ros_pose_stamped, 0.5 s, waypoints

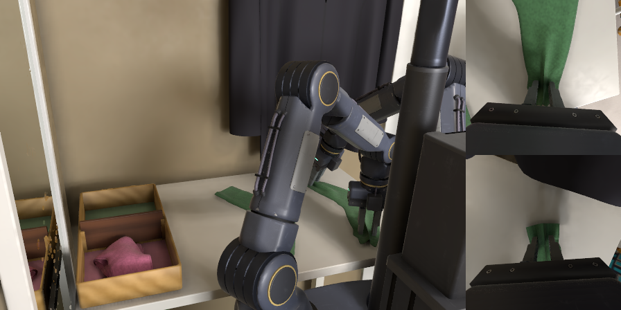R 555 -170 17, 34 17 -93, 46 -89 0, 21. L 262 -169 14, 0 -1 -100, -46 -89 1, 21. Base. Camera -502 424 580, 88 -28 -38, -30 -95 1
right_pose: {position: {x: 0.5546, y: -0.1703, z: 0.0168}, orientation: {x: -0.954, y: -0.231, z: -0.187, w: 0.045}}
right_gripper: {position: 0.0211}
left_pose: {position: {x: 0.2617, y: -0.1688, z: 0.0142}, orientation: {x: 0.971, y: -0.237, z: 0.002, w: 0.003}}
left_gripper: {position: 0.0211}
base: {forward: 0.0000, left: 0.0000, turn_left: 0.000}

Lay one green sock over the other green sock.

right_pose: {position: {x: 0.5537, y: -0.1709, z: 0.0138}, orientation: {x: -0.954, y: -0.231, z: -0.186, w: 0.046}}
right_gripper: {position: 0.0041}
left_pose: {position: {x: 0.2619, y: -0.1679, z: 0.0116}, orientation: {x: 0.972, y: -0.237, z: 0.000, w: 0.001}}
left_gripper: {position: 0.0050}
base: {forward: -0.0001, left: -0.0002, turn_left: 0.000}
